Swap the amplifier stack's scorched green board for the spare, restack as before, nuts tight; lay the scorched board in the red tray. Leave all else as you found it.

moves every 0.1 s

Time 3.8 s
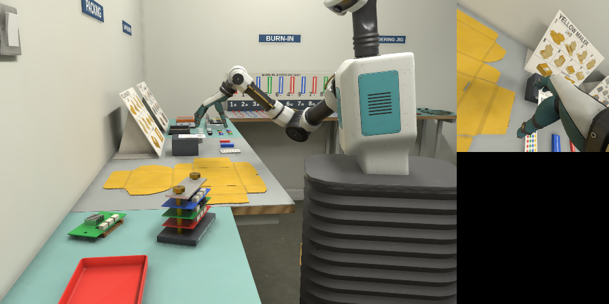C512 R484560646500600500401500515096t515488623i521606624m504606625r487607622l472604602e571558628

R501498499
hold
Ri501500500r500489501l500498501
Ri502500500m501500500r500458494l502476507
Ri502500500m502500500r502437467l506446496
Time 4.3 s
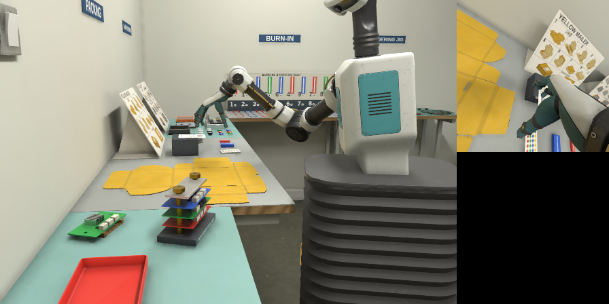C512 R484560646500600500401500515096t515488623i523605624m505606625r487575619l473588608e571558628

Rm502500500r503451448l507440468
Rl505463455
Rl501490466
Rl500500486
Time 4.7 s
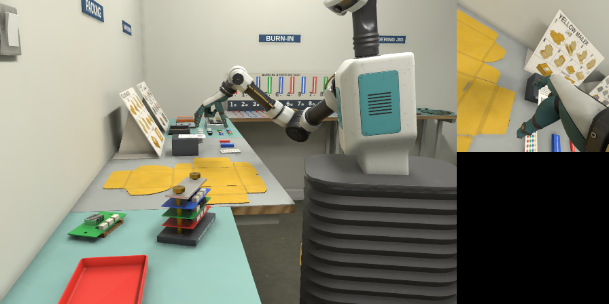C512 R484560646500600500401500515096t515488623i523606624m506606625r490540571l479538564e571558628

Rr500500498l500502495
R501491499r500501496l500501497
R501480498
R501477498r500500498
